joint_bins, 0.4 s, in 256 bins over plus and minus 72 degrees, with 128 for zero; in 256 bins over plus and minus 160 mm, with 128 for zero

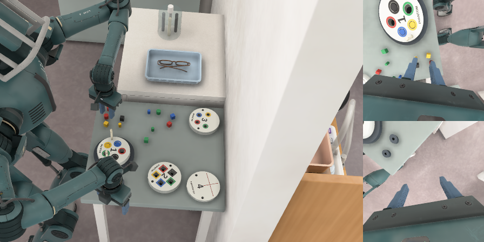R joints 124 58 -126 114 -76 78 -16, 412 -270 969, 1 1 -100, 91 -42 0, 80. L joints 100 38 -100 132 -87 82 -20, 310 105 934, 1 0 -100, -92 40 -1, 32. Torso joints 368. Base. Camera 616 -941 2347, -2 60 -80, 99 12 7

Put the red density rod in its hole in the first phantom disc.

128 128 128 128 128 128 128 186 116 146 116 138 105 122 126 74 128 128 128 128
